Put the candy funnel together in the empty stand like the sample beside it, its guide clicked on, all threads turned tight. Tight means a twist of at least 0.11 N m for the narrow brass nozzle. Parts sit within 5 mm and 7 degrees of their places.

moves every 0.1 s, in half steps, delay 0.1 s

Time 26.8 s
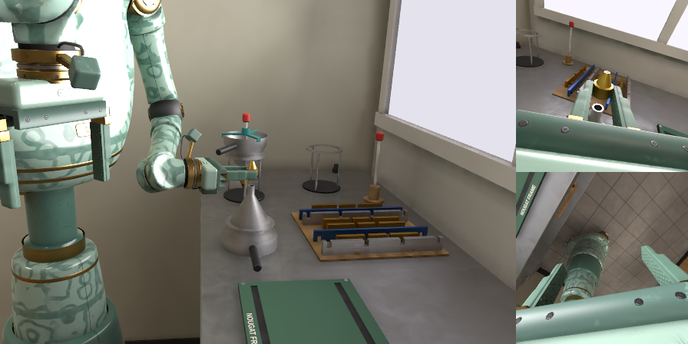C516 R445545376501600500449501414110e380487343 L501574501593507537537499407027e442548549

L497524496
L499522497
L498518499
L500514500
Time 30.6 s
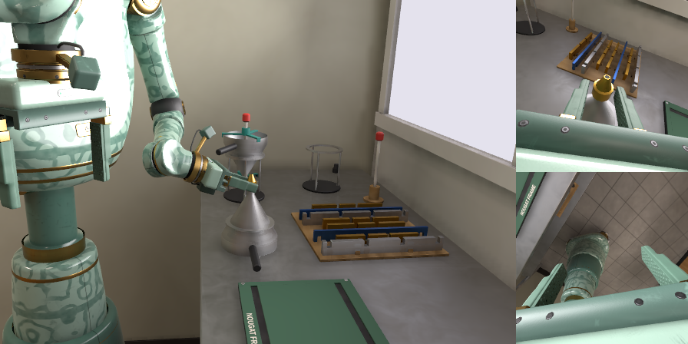C516 R445545376501600500449501414110e380487343 L501582501582545534538500407038e442546553

L498500499477500554500
L498500499476500555500
L498502499476502555500
L498500499477502554500
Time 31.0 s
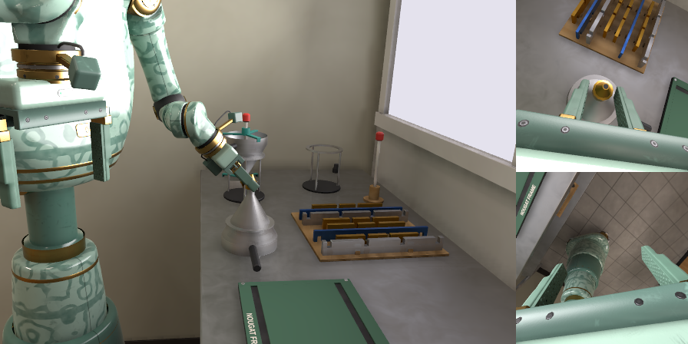C516 R445545376501600500449501414110e380487343 L501582501555580522537500407038e444545555

L498500499477500554500
L496502498479500555500e510508474
L496502500481500551500
L496500498482500545500
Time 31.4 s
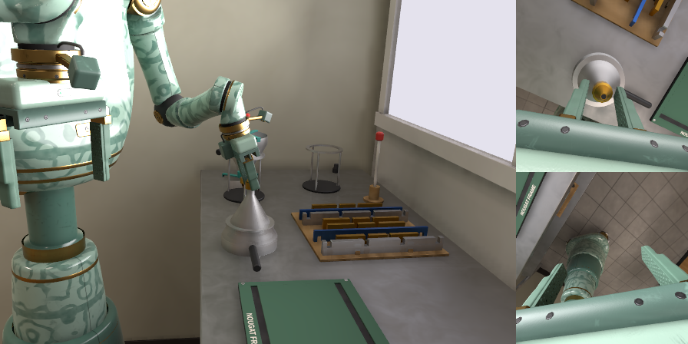C516 R445545376501600500449501414110e380487343 L501582501519598509537501407038e445547550

L496500498485500535500
L498500499489500524500e528492507
hold
L497498501498500504500
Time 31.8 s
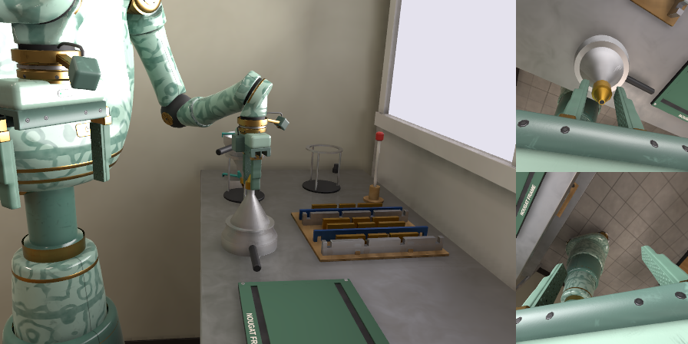C516 R445545376501600500449501414110e380487343 L501583501500600501537501407038e450546549

hold
L498500499
L500500500500502500462
L500502500500510500500
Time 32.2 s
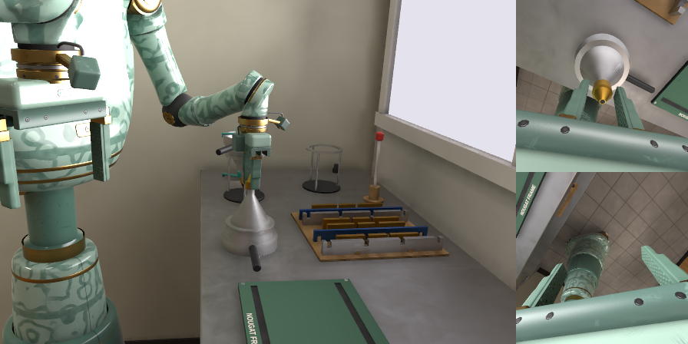C516 R445545376501600500449501414110e380487343 L500582501499600500537500407038e450546549

L498504499501518498500
L498504499501514498500
hold
hold
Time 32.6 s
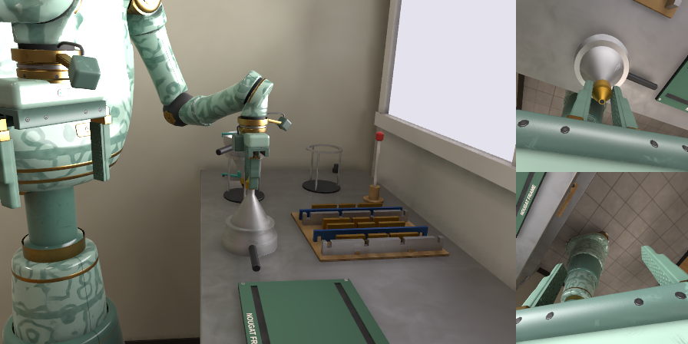C516 R445545376501600500449501414110e380487343 L500582501500600501528500404027e451545550

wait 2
L498506499500546500500e503496506
L498508499500590500500
L498508499500602500500e512490516
L498508499502598501500e508492511
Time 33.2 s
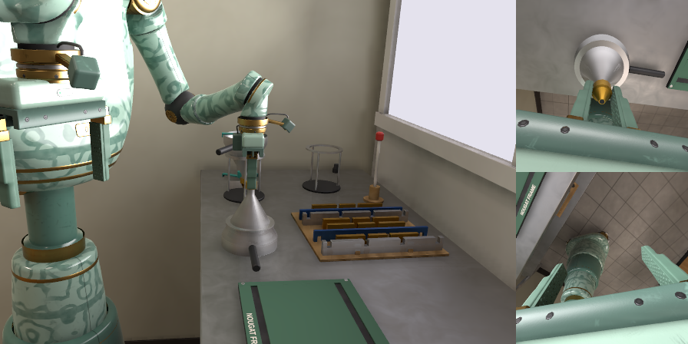C516 R445545376501600500449501414110e380487343 L500582501500600500486501401027e453544553

L498508499502576501500e504494509
L498508499500550500500e503496506
L498508499500538500500e502498505
L498508499500534500500e501498503
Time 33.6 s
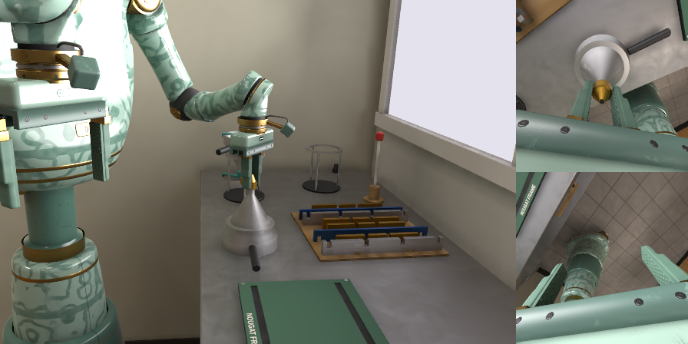C516 R445545376501600500449501414110e380487343 L500583501501600501439501421027e455542555

L498508499500534500500e501498503
L498508499502540501500e503498504
L498508499502566501500e505496507
L498508499500586500500e506494510
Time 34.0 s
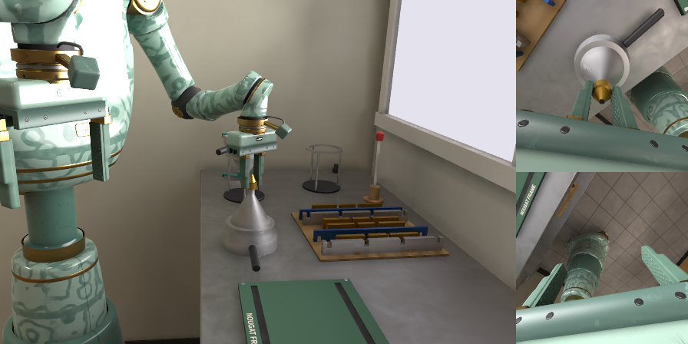C516 R445545376501600500449501414110e380487343 L500583501500600501418501443027e456541556

L498508499500576500500e505494507
L498508499500552500510e503496504
L498508499500526500500
hold
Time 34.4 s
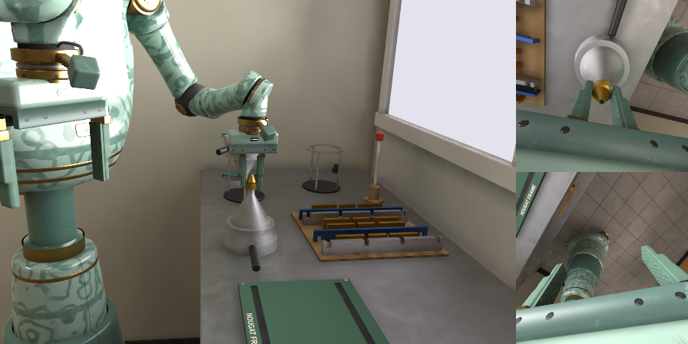C516 R445545376501600500449501414110e380487343 L500583500500600500401500488037e457540557

hold
L499498502500492500500
L499498502500452500500e495504493
L500496500500408500500
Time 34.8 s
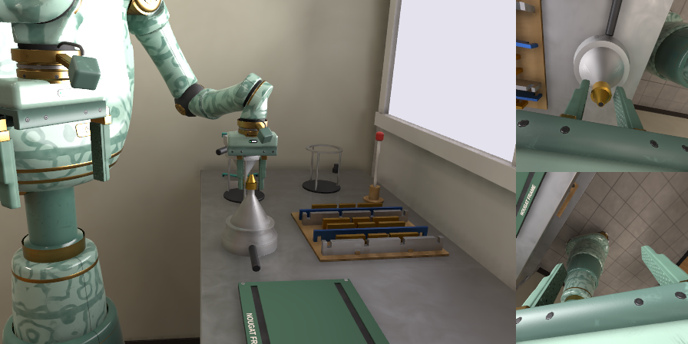C516 R445545376501600500449501414110e380487343 L500584501500600501402500482037e457540557

L500498500500388500500e487512486
L500498500500386500500
L500498500500386500500e485514482
L500500500500386500500
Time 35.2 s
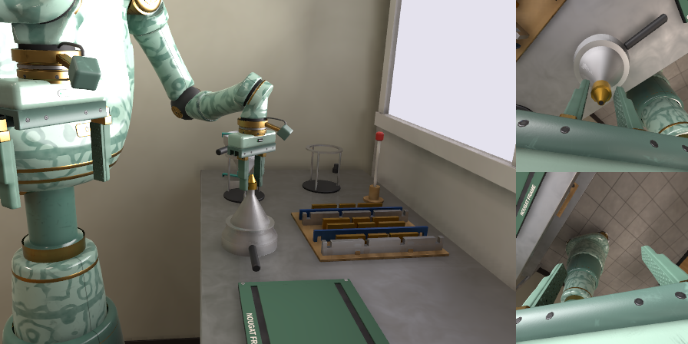C516 R445545376501600500449501414110e380487343 L500583500500600501439500421037e455542555

L500500500500384500500e484514480
L500500500500386500500
L499500502500386500500e481516476
L499500502500386500500
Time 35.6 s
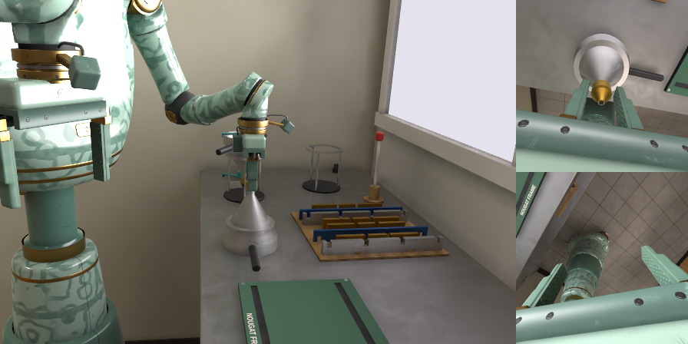C516 R445545376501600500449501414110e380487343 L500583500500600501532501405037e450546549

L498498499500386500500e492506489
L498498499500386500500
L500500500500386500500e499500497
L500500500500386500500e503498504
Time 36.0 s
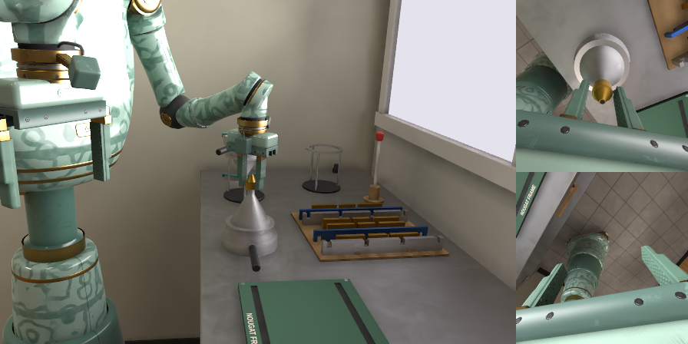C516 R445545376501600500449501414110e380487343 L500583500500600500593500464037e449547547

L500500500500386500500
L500500500500390500500e503498504
L499500502500418500500
L501500503500448500463
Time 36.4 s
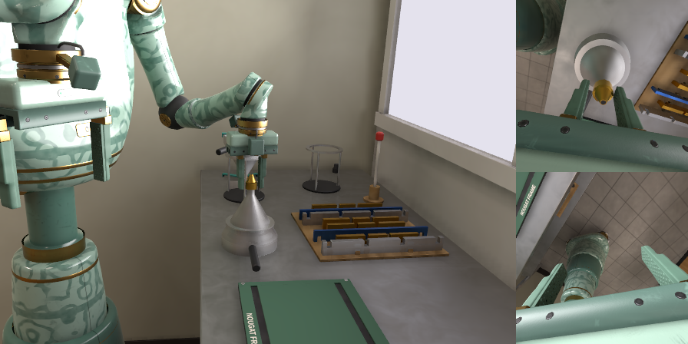C516 R445545376501600500449501414110e380487343 L500583500500600501589499545037e449547548

L500500500497474501500
hold
L498498499500500500500
L498498499500510500500
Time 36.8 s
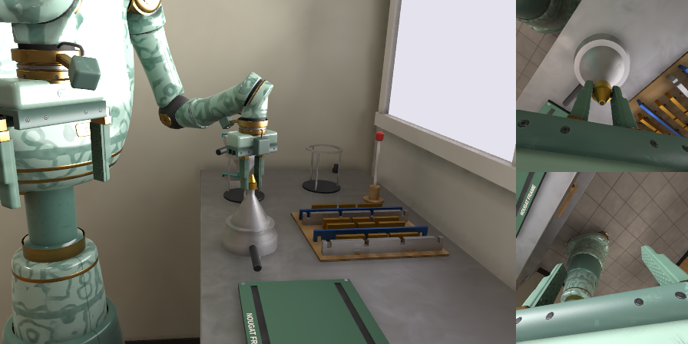C516 R445545376501600500449501414110e380487343 L500583500500600501580499559027e449547547

L500500500500550500500
L499502502500592500500e515490522
L499502502500610500500
L499502502502614501500e516486520
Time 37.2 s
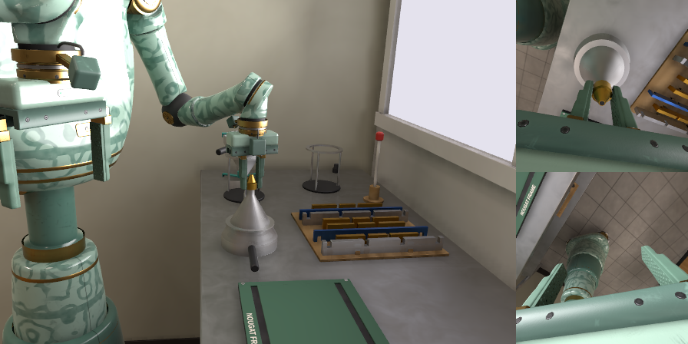C516 R445545376501600500449501414110e380487343 L500583500500600500599500516027e452545551

L499502502502614501500
L499502502500614500500e515488518
L500502500500614500500
L498502499501614498500e513488514
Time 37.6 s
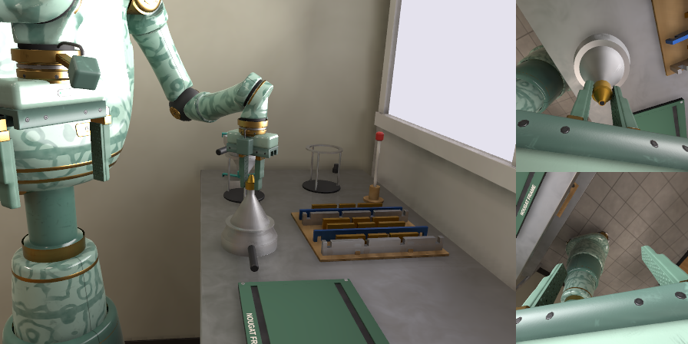C516 R445545376501600500449501414110e380487343 L500583500500600500576500434027e456542555

L498502499501616498500
L499502502501616498500e512488511
L499502502500614500500
L499502502502614501500e510490510
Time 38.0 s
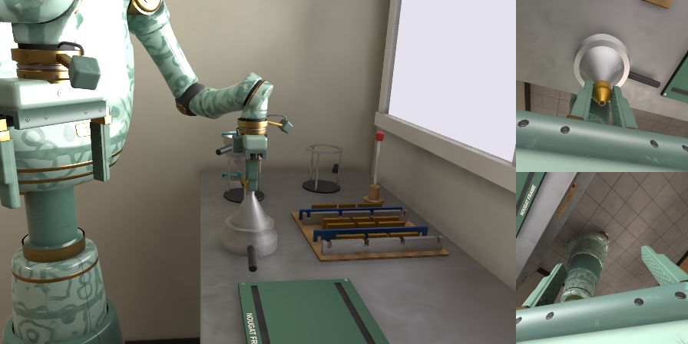C516 R445545376501600500449501414110e380487343 L500584500500600500497500400027e459538559

L499502502501614498500
L499502502501614498500e509490509
L499502502503614499500
L498502499503608499500e511492506
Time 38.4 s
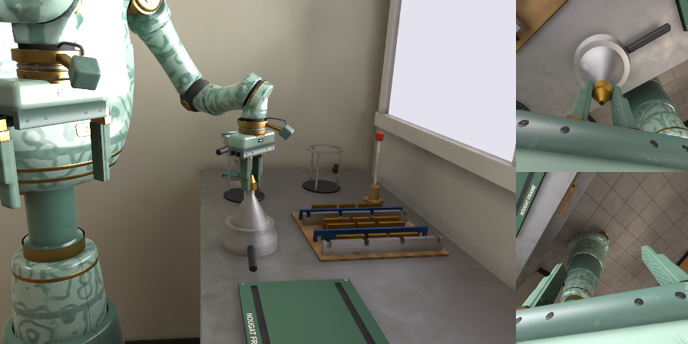C516 R445545376501600500449501414110e380487343 L500584500500600500422500438027e462536561

L500502500500584500500
L500502500500554500510
L498502499501526498500
hold
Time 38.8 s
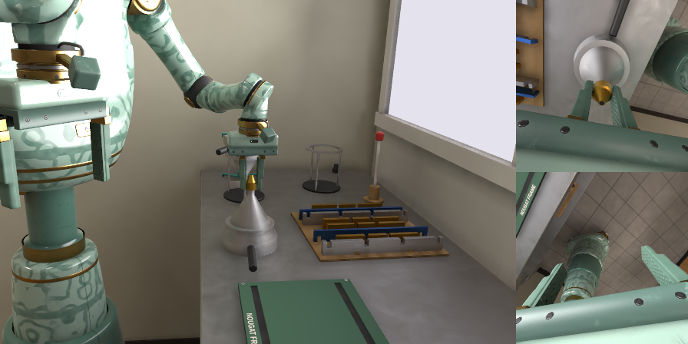C516 R445545376501600500449501414110e380487343 L500584500500600501401500488027e463534562

L499502502500500500500
hold
hold
L499498497500492500500
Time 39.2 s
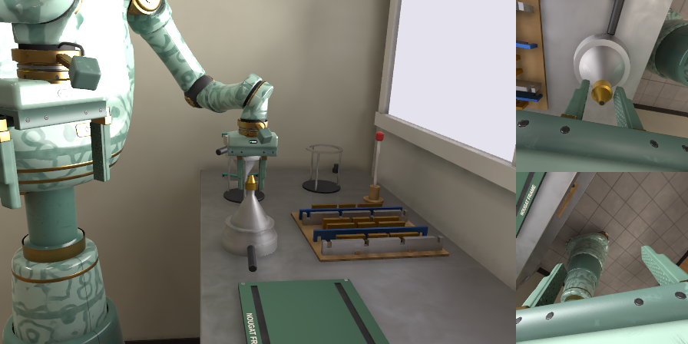C516 R445545376501600500449501414110e380487343 L500584501500600501401500490037e463535562

L501498498500450500500e493508492
L500496500500408500500
L499496502500390500500e489512491
L499498502500386500500
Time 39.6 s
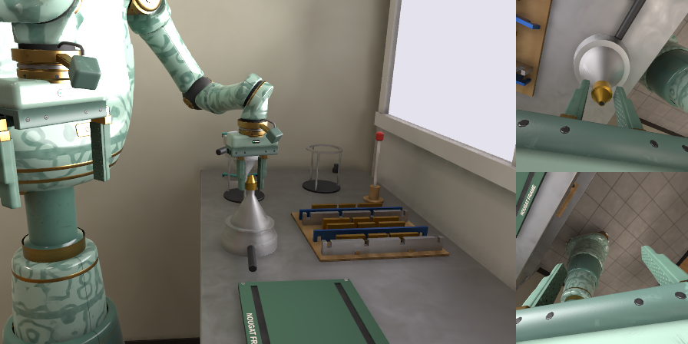C516 R445545376501600500449501414110e380487343 L500584500500600501411500454037e462535561

L498500499500386500500e487512491
L500500500500386500500
L500500500500384500500e486512488
L500500500500386500500
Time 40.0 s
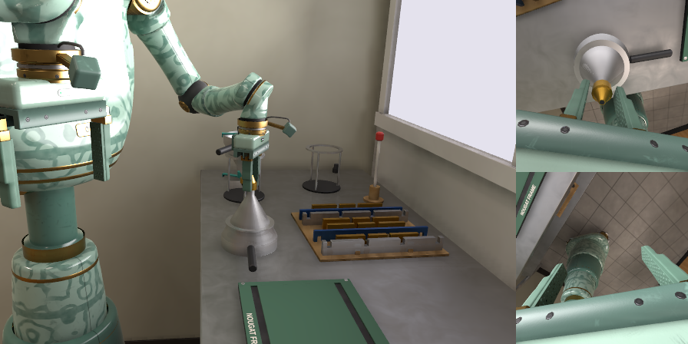C516 R445545376501600500449501414110e380487343 L500584500500600500489500401037e458539558

L500500500500386500500e487514486
L499500502500386500500
L499498502500386500500e485514485
L500498500500386500500
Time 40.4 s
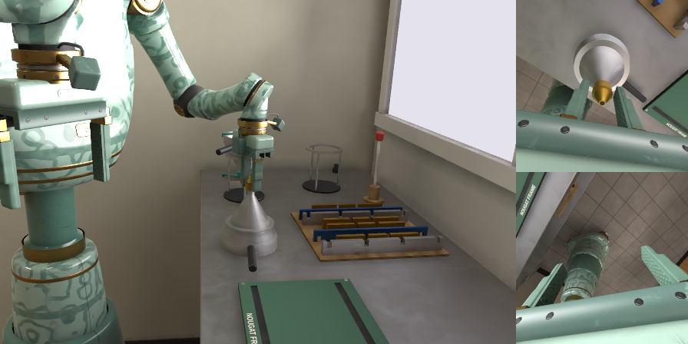C516 R445545376501600500449501414110e380487343 L500584501500600500569500428037e455542556

L500500500500386500500e486514481
L500500500500386500500
L500500500500386500500e482514479
L500500500500390500500
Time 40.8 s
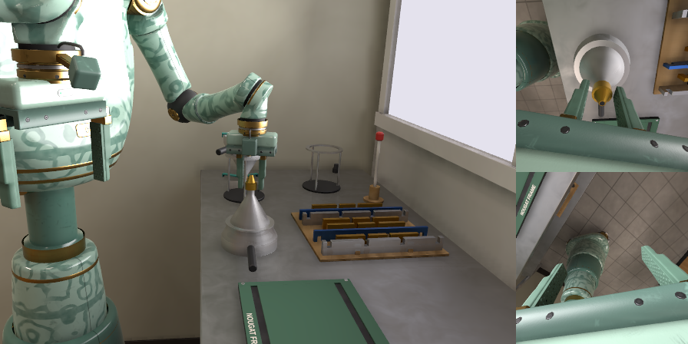C516 R445545376501600500449501414110e380487343 L500583500500600500600499507037e452545552

L500500500500416500500
L499500502500448500463e491508488
L499498502500476500500
L498498499500494500500
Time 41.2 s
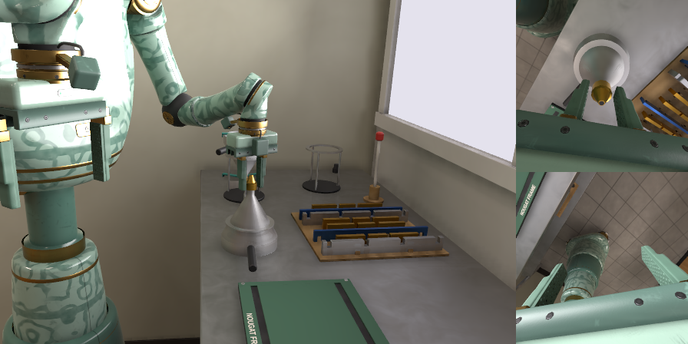C516 R445545376501600500449501414110e380487343 L500584501500600501581499558027e450546549

hold
hold
hold
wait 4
L500498500500548500500
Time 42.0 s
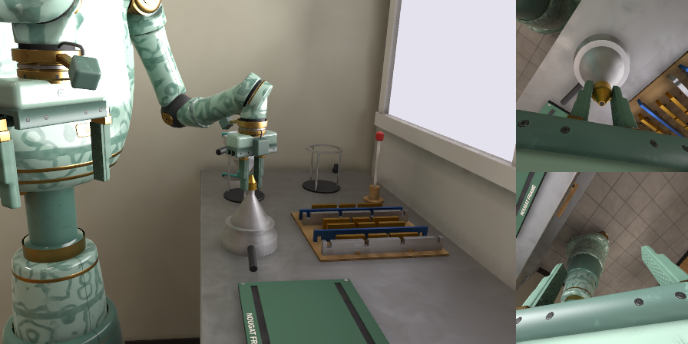C516 R445545376501600500449501414110e380487343 L500584500500600501581499559027e450546549

L500500500500596500500e514488519
L499502502500612500500
L497500501502614501500e516486520
L497500501502616501500
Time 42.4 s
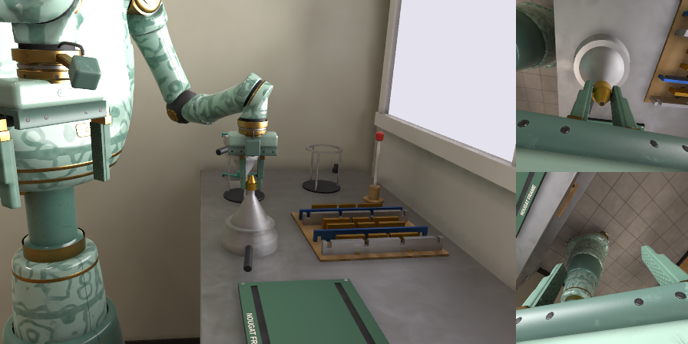C516 R445545376501600500449501414110e380487343 L500584501500600500600500495027e452544552

L498500499500616500500e515488515
L498502499500614500500
L498500499501614498500e514488512
L499500502501616498500
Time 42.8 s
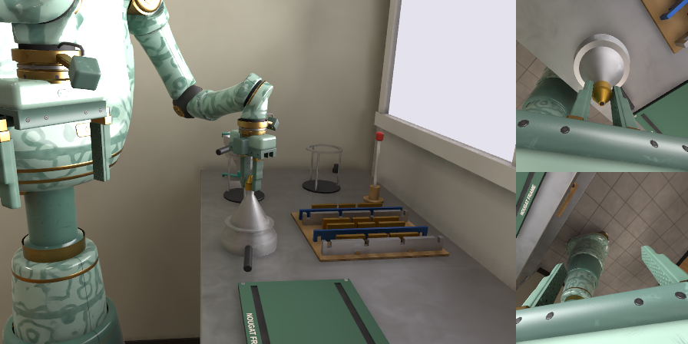C516 R445545376501600500449501414110e380487343 L500584500500600500550500413027e457540557

L499502502500614500500e512488511
L499502502502614501500
L498500499501608498500e510492508
L500500500501582498500
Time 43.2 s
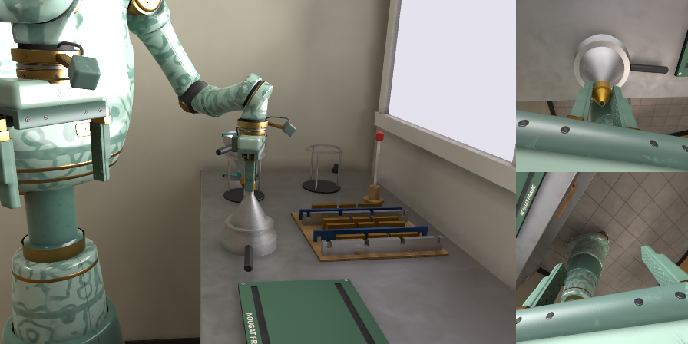C516 R445545376501600500449501414110e380487343 L500584500500600500476500403027e459538559

L500500500500554500500
L499500502500540500500
L499500502501538498500e500500500
L500500500501538498500
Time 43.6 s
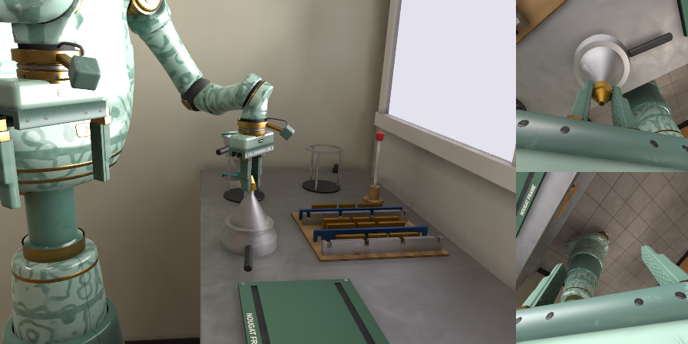C516 R445545376501600500449501414110e380487343 L500584500500600500439500421027e461536560

L500500500501542498500
L500500500501570498500e506494506
L499500502501594498500
L499500502501580498500e506494506
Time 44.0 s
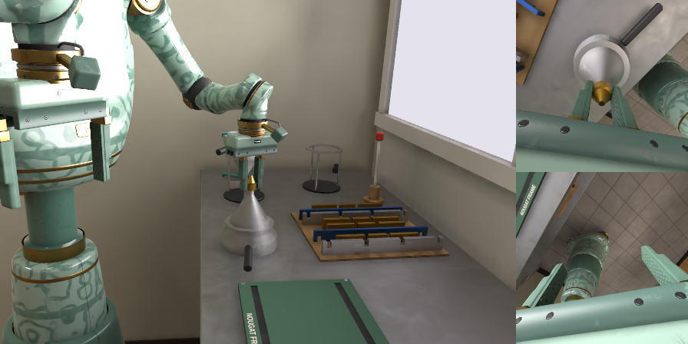C516 R445545376501600500449501414110e380487343 L500584500500600500406500465027e463535562

L500502500501552498510
L500500500501526498500
hold
L500500500500500500500
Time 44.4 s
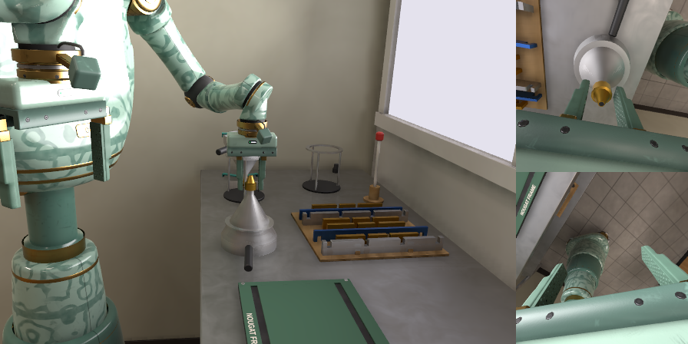C516 R445545376501600500449501414110e380487343 L500584500500600501401501489037e463535562

L500500500
hold
L500498500500492500500
L500498500500452500500e493504496
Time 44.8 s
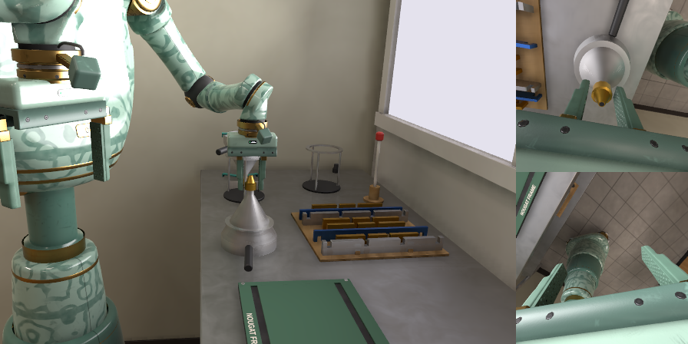C516 R445545376501600500449501414110e380487343 L500584500500600501401500487037e463535562

L500496500500408500500
L499496502500388500500e489510491
L500498500500386500500
L500500500500386500500e487512491
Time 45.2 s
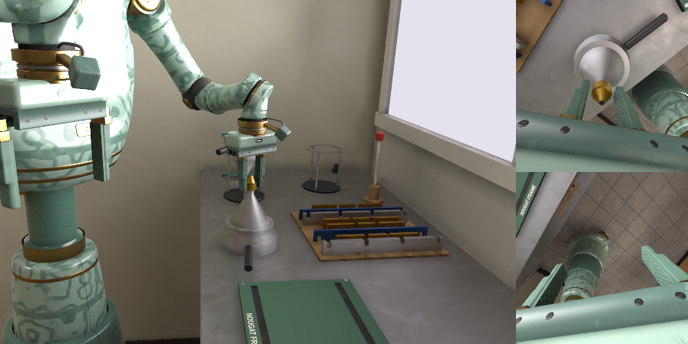C516 R445545376501600500449501414110e380487343 L500583500500600501439501421037e461536560

L500500500500386500500
L499500502500386500500e487512491
L497500501500386500500
L500500500500386500500e486514488
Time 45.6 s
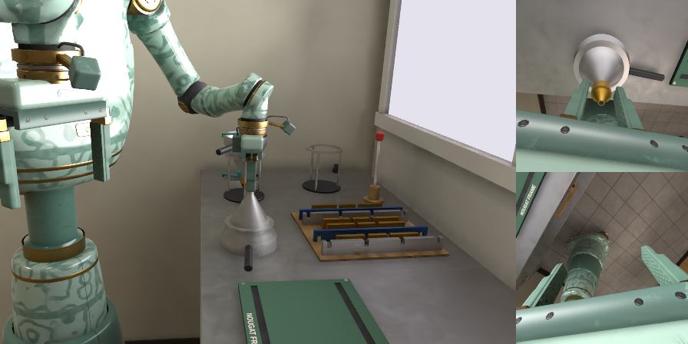C516 R445545376501600500449501414110e380487343 L500584500500600500511500401037e459538559

L500498500500386500500
L500500500500386500500e487512486
L500500500500386500500e485514482
L499500502500386500500
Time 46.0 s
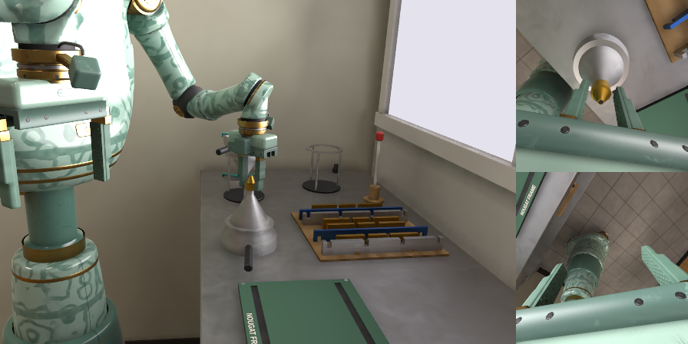C516 R445545376501600500449501414110e380487343 L500584500500600500589500454037e455542555

L500498500500386500500e485514482
L500498500500386500500
L500500500500392500500e484514480
L500500500500418500500
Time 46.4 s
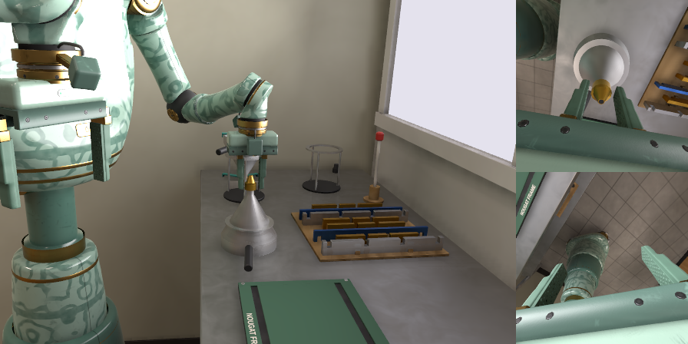C516 R445545376501600500449501414110e380487343 L500584500500600500593499537037e452545551

L499500502500448500463
L497500501500474500500
hold
hold
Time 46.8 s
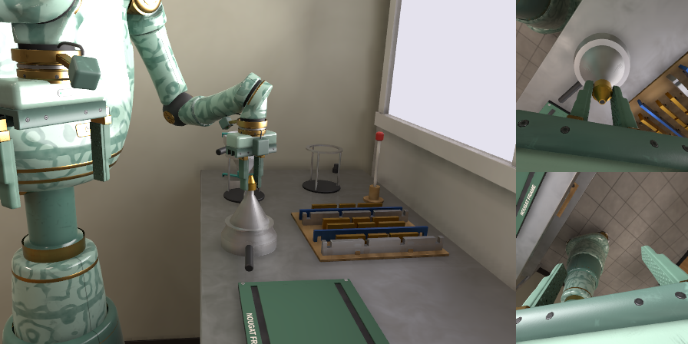C516 R445545376501600500449501414110e380487343 L500584501500600500580499559027e451545550

L500500500500508500500
L500502500500550500500e506496506
L500502500500594500500
L500504500502612501500e517486519
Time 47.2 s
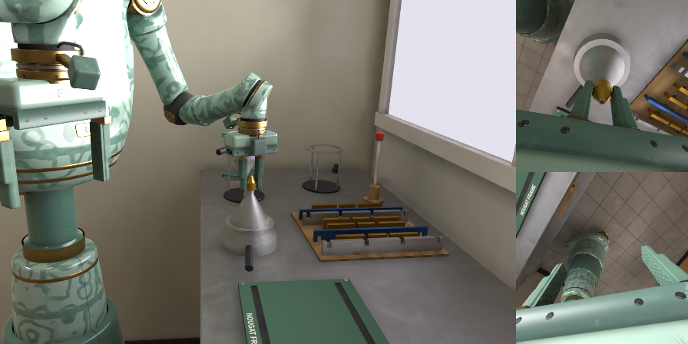C516 R445545376501600500449501414110e380487343 L500584500500600500597500526027e452544552

L500504500502614501500
L500504500500614500500e515488515
L500504500500614500500
L500504500501614498500e514488512
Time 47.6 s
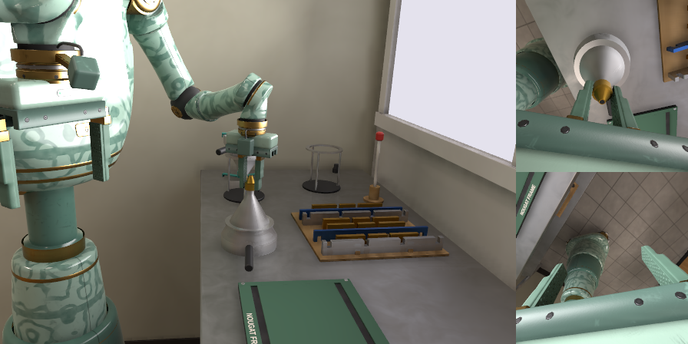C516 R445545376501600500449501414110e380487343 L500584501500600500588500452027e455542555

L500504500500614500500e510490510
L501504498500616500500
L501504498501614498500e512490511
L501504498500614500500e510492508
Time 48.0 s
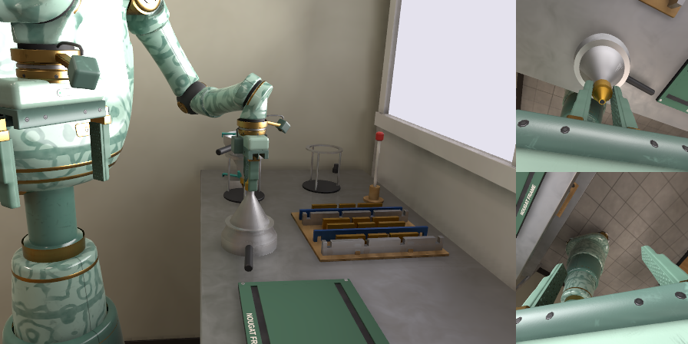C516 R445545376501600500449501414110e380487343 L500584501500600501509501400027e459538559

L500504500500616500500
L500504500500614500500e510490508
L498504499500610500500
L498504499500582500500
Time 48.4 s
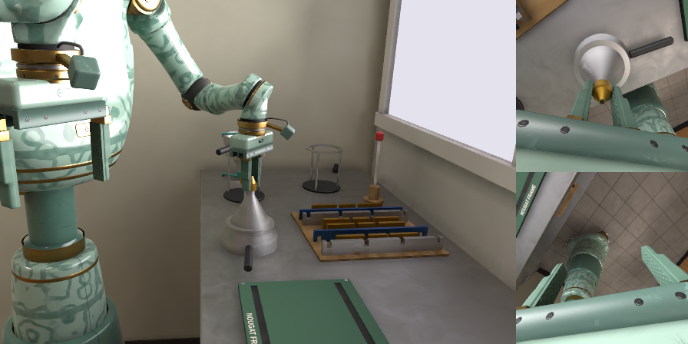C516 R445545376501600500449501414110e380487343 L500584501500600501438501422027e461536561

L498504499500554500500e502498501
L498504499500542500500
L498504499500538500500
L498504499500538500500
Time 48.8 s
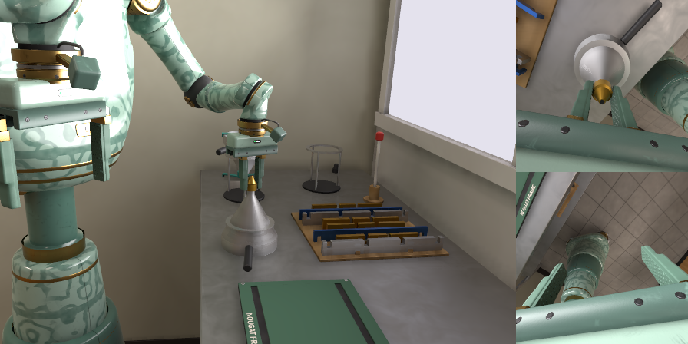C516 R445545376501600500449501414110e380487343 L500584501500600501409500458027e463534562

L498504499500538500500
L498504499500538500500e499502497
L498504499500536500510
L498502499500524500500
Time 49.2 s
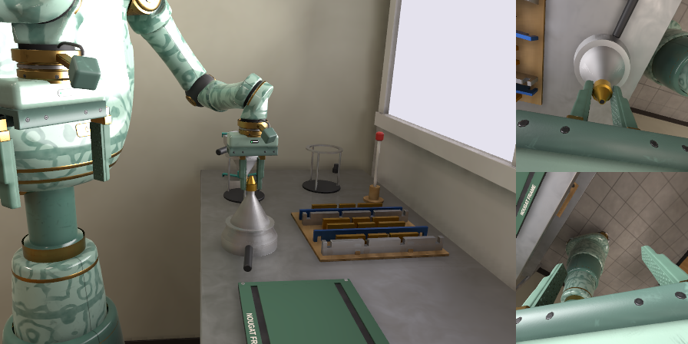C516 R445545376501600500449501414110e380487343 L500584501500600500401500485037e464534562

hold
hold
L498500499500492500500
L498498499500452500500
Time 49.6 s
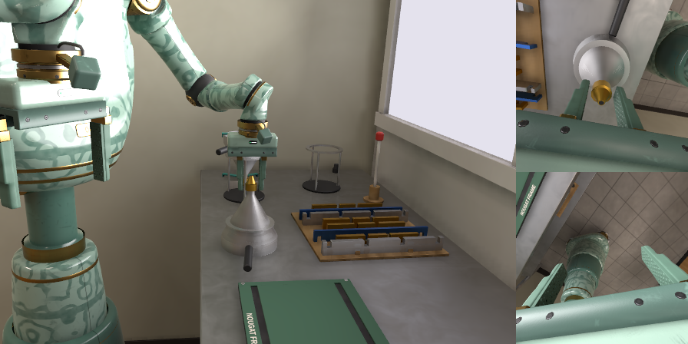C516 R445545376501600500449501414110e380487343 L500584501500600501401500489037e464534562

L500496500500410500500e492510493
L500496500500392500500
L500498500500390500500e487512491
L500500500500388500500
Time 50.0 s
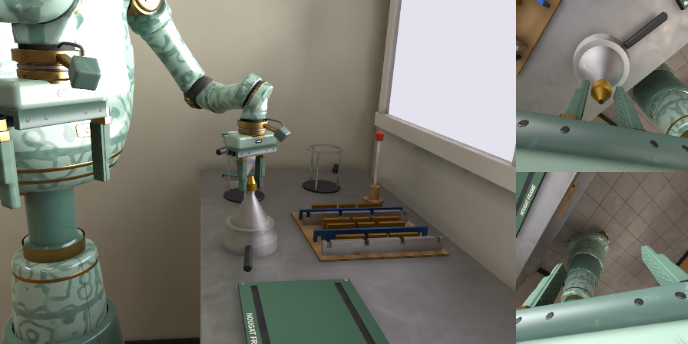C516 R445545376501600500449501414110e380487343 L500584500500600501437500423037e462536561

L499500502500388500500e487512491
L499500502500388500500
L500500500500390500500e488512489
L500500500500390500500
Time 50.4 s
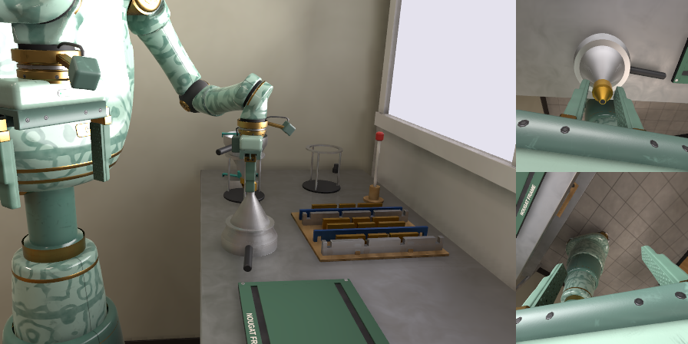C516 R445545376501600500449501414110e380487343 L500584501500600500517500401037e459538559

L500500500500388500500e489512487
L500498500500388500500
L498500499500390500500e485512485
L500500500500390500500
